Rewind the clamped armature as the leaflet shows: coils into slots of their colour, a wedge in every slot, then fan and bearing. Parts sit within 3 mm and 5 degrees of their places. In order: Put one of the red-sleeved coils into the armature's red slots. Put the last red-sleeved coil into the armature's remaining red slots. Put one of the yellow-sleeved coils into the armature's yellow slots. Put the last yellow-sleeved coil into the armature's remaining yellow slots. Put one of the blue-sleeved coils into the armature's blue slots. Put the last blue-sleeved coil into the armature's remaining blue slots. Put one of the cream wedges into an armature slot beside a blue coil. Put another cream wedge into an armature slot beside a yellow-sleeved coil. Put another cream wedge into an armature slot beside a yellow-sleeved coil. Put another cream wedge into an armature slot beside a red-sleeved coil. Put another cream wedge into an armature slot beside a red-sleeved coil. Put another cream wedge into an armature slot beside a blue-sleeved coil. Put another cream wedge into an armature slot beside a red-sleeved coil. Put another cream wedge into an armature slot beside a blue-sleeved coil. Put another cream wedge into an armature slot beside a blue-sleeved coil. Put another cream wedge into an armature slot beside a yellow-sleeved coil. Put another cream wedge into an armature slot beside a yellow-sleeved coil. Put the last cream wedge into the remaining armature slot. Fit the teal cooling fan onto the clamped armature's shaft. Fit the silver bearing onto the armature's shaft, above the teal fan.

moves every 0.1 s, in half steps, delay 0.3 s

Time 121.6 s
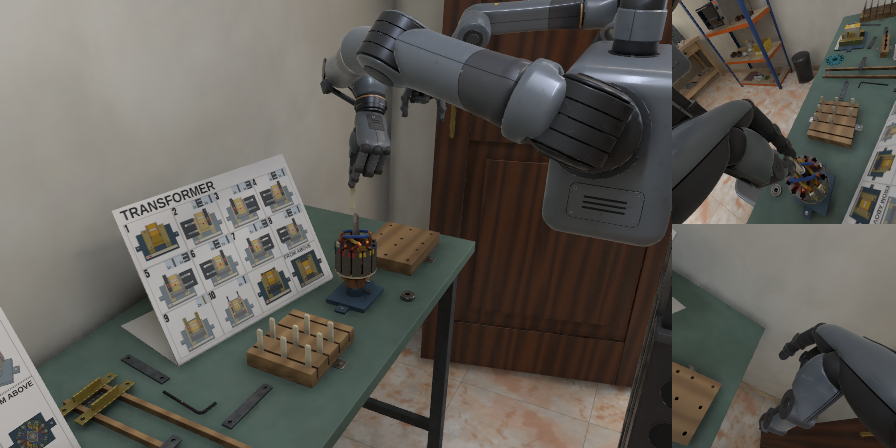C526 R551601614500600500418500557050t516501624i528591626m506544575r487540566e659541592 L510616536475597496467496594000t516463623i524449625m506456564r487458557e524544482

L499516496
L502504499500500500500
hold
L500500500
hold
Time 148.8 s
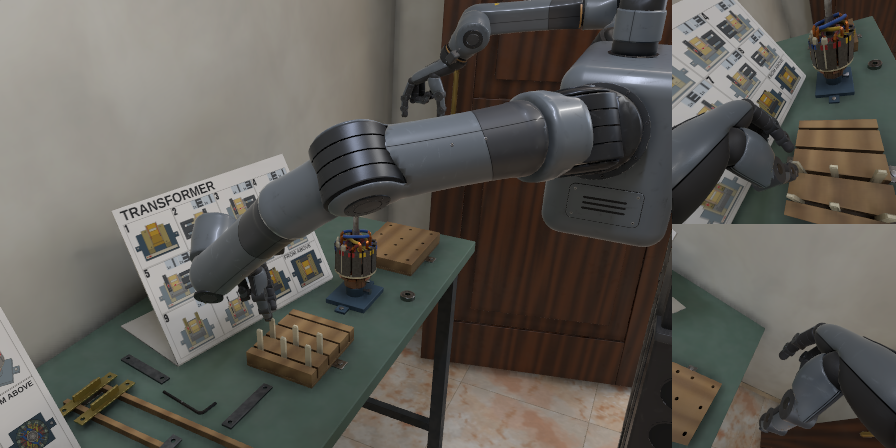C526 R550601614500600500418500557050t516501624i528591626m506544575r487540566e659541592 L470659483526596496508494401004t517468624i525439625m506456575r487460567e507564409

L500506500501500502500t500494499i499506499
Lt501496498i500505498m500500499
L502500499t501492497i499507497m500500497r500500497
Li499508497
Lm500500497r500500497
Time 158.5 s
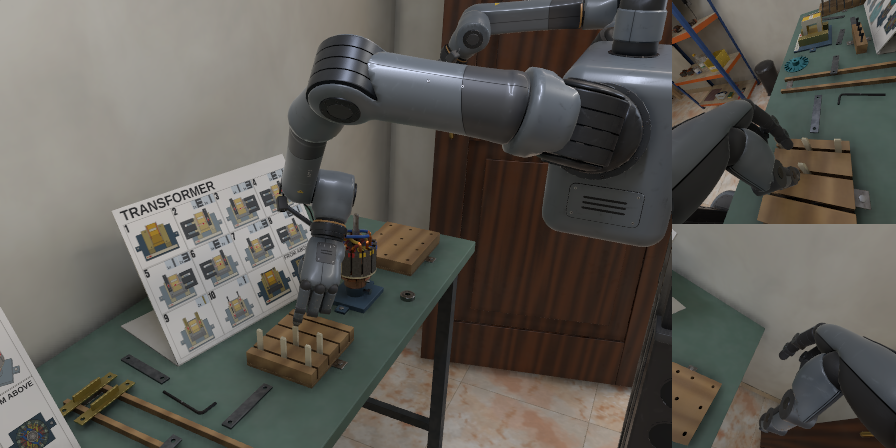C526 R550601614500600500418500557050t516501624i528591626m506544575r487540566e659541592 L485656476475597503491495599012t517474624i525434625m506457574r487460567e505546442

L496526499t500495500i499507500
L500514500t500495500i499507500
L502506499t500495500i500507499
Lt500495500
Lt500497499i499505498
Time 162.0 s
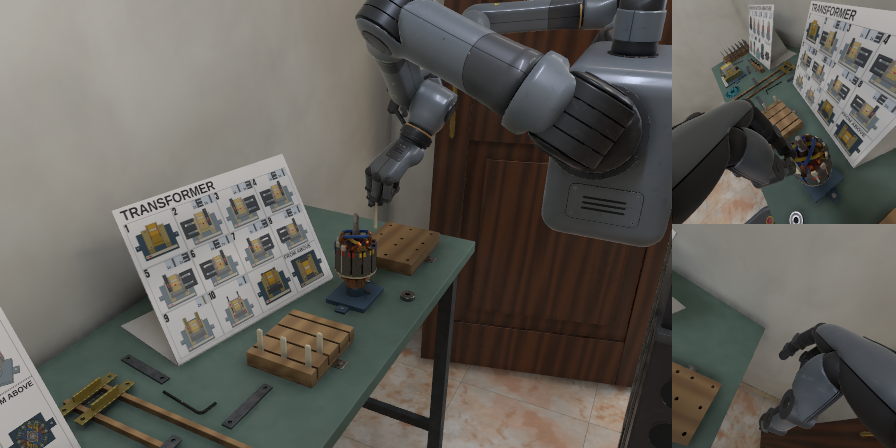C526 R550601614500600500418500557050t516501624i528591626m506544575r487540566e659541592 L519626532484597519564495577000t516463623i524449625m506455564r487458557e522530474

hold
L496502499501498502500
L495504497499494503500
L497506499
L500510500
L500512500t504491497r500499499
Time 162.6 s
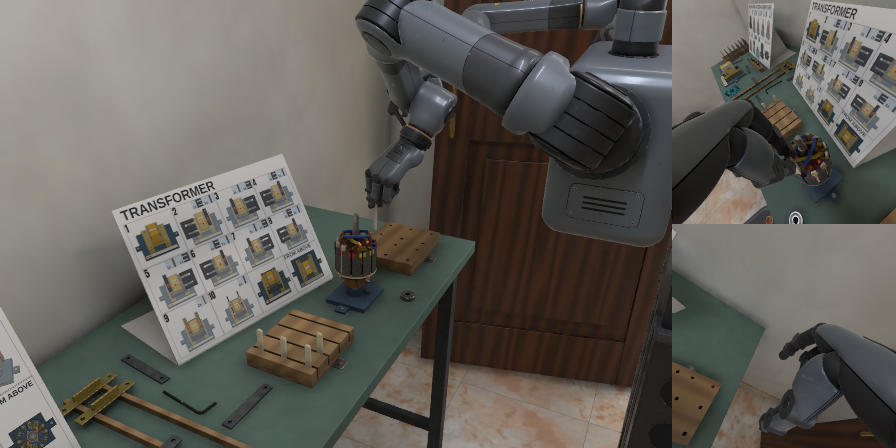C526 R550601614500600500418500557050t516501624i528591626m506544575r487540566e659541592 L519627532484597520563495577000t516463623i524449625m506455564r487458557e522531474

L500512500
L500510500
L500510500
L502510499
L502512499
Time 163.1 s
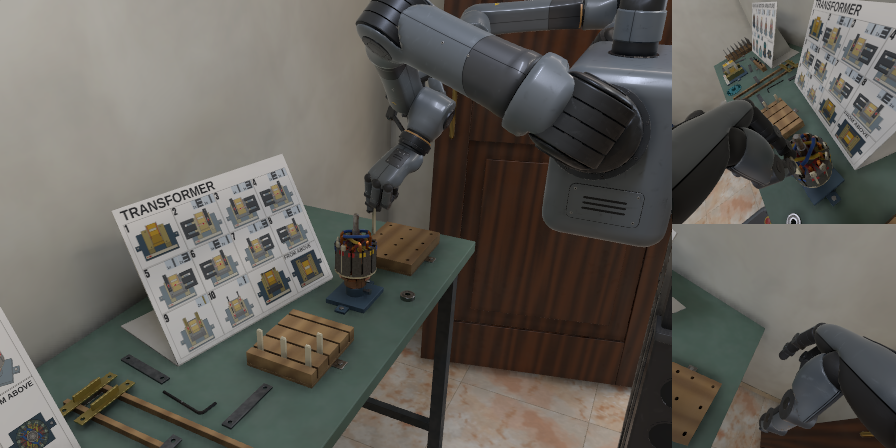C526 R550601614500600500418500557050t516501624i528591626m506544575r487540566e659541592 L518629532483597519562496579000t517464623i524449625m506455564r486457556e522533476

L499512498
L497510499
L500510500
L500510500
L500500500
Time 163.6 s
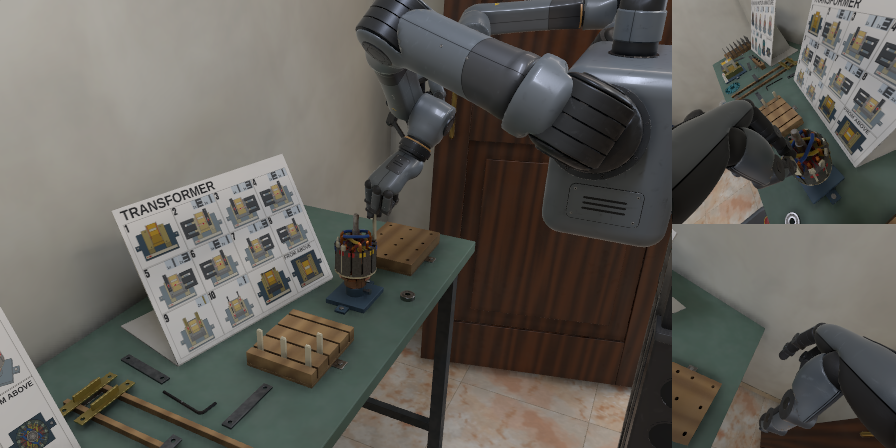C526 R550601614500600500418500557050t516501624i528591626m506544575r487540566e659541592 L519632532483597519562496579000t517464623i524449625m506455564r486457556e522535476

hold
hold
hold
hold
hold
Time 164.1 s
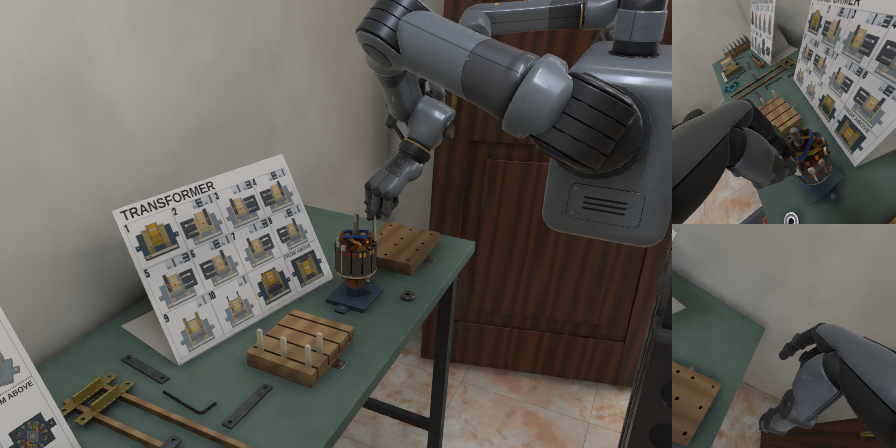C526 R550601614500600500418500557050t516501624i528591626m506544575r487540566e659541592 L518633532483597519562496579000t517464623i524449625m506455564r486457556e522535477

L499500498
L499496498
L500492500
L500490500
L500490500
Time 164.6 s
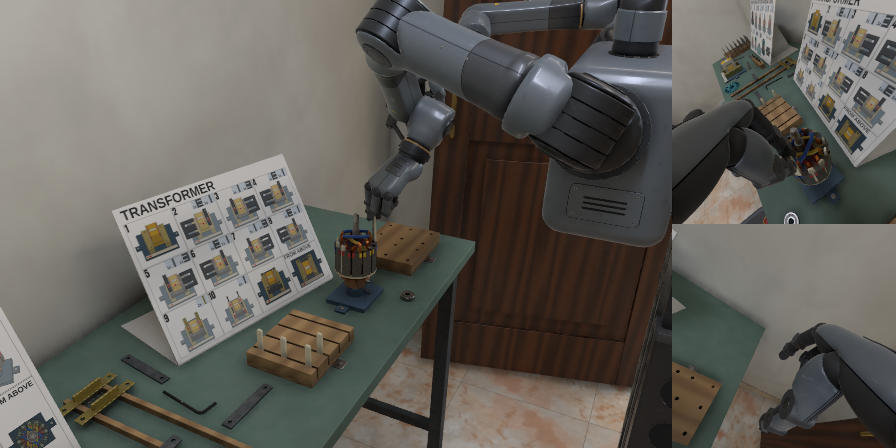C526 R551601614500600500418500557050t516501624i528591626m506544575r487540566e659541592 L518633532483597519562496579000t517464623i524449625m506455564r486457556e522535477

hold
hold
hold
L500500500501502502500
L501500497499506504500
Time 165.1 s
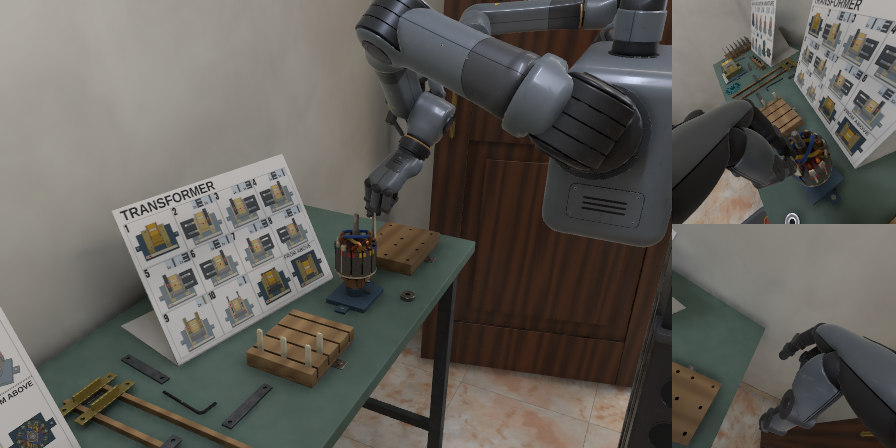C526 R550601614500600500418500557050t516501624i528591626m506544575r487540566e659541592 L518631532483597519562496579000t517464623i524449625m506455564r486457556e522534476

L501502497497510505500
L499502498497510505500
L499504498499508504500
L500508500
L500512500
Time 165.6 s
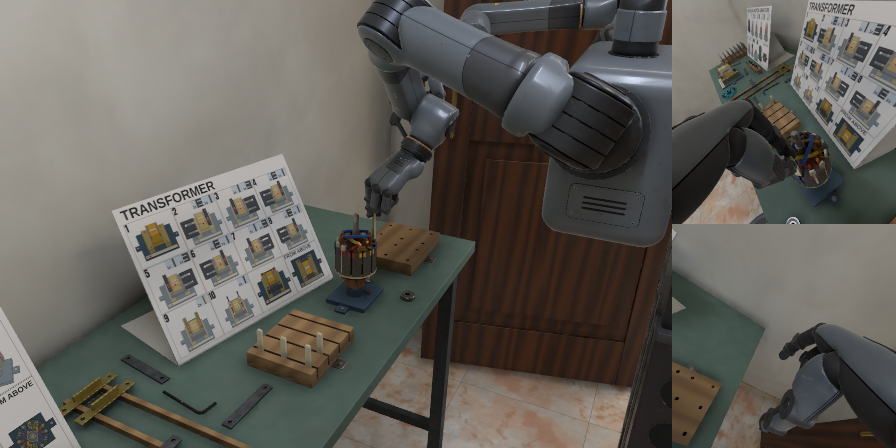C526 R550601614500600500418500557050t516501624i528591626m506544575r487540566e659541592 L518631532481596519566498575000t517464623i524449625m506455564r486457556e523533477

L500512500
L500510500
L500510500
L500512500
L500512500
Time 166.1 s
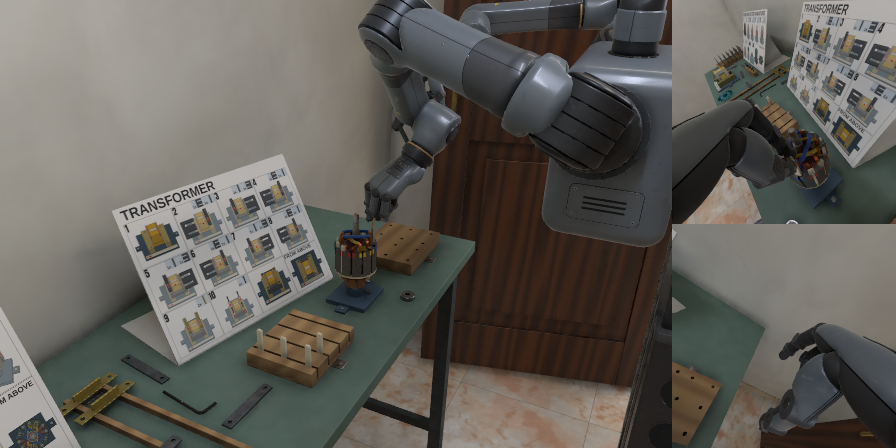C526 R550601614500600500418500557050t516501624i528591626m506544575r487540566e659541592 L518634532480596519568500574000t517464623i524449625m506455564r486457556e523534478

L499510498
L499510498
L499510498t502490497i500507497
L500506500
hold
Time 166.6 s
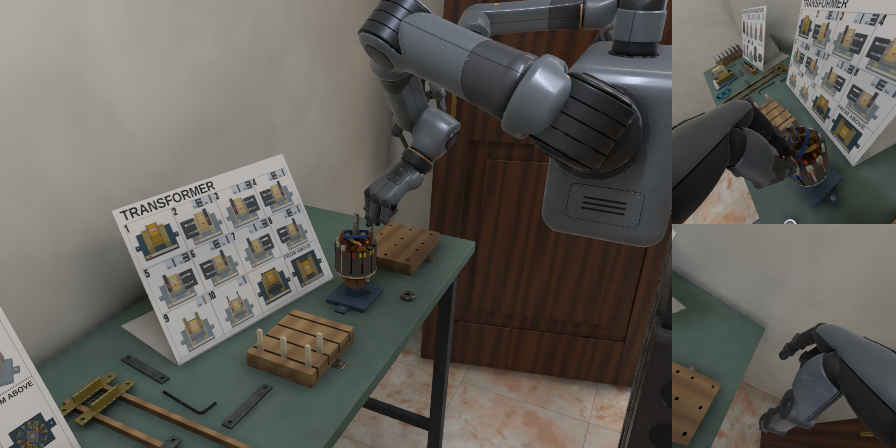C526 R550601614500600500418500557050t516501624i528591626m506544575r487540566e659541592 L518637532480596519568500574000t517464623i524449625m506455564r486457556e523536479

hold
Li500505498
Lt502492498i500503499
Lt501497500i500501500
Lt500501500i500499500
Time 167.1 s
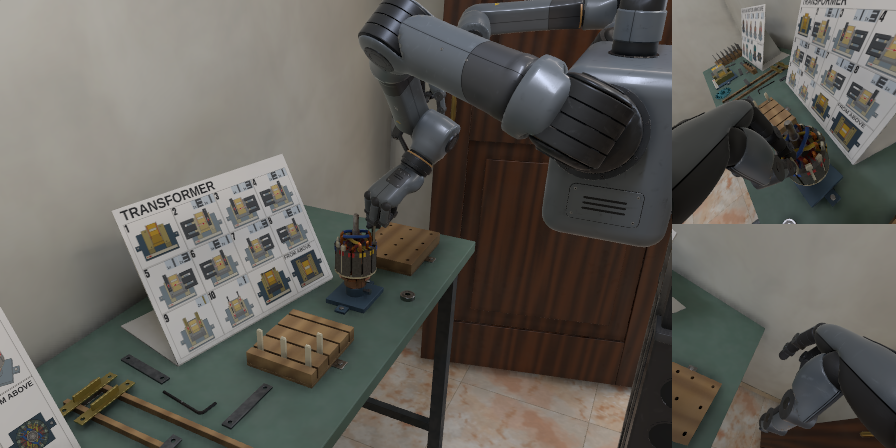C526 R550601614500600500418500557050t516501624i528591626m506544575r487540566e659541592 L518638532480596519568500574000t516464623i524451624m506455564r486457556e523537479

Lt500501500
L500496500t500502500i500498501
L502482499t501501499
L501466496t501504499i501491501m500500502r500501502
L495442483500494500500t501511499i502482499m500501505r500501505
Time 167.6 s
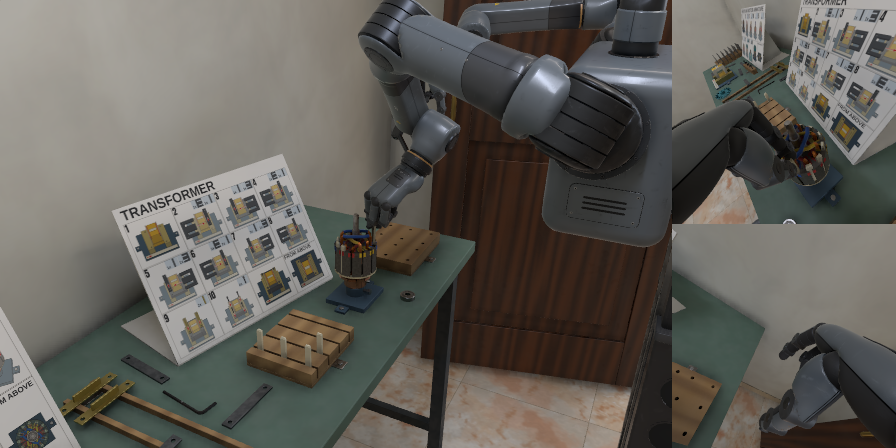C526 R550601614500600500418500557050t516501624i528591626m506544575r487540566e659541592 L518638532480596519568500574000t515467624i524451624m506455564r486457556e523537479

L487428466500486500500i501486499m500501507r500501505
L478450436499476498500t500505501i501489499m500501507r500501505
L468478411501466497500t500499501i500496500m500500505r500501505
L463494401501460497500t500497500m500499503r500501505
L464500398501460496500m500499502
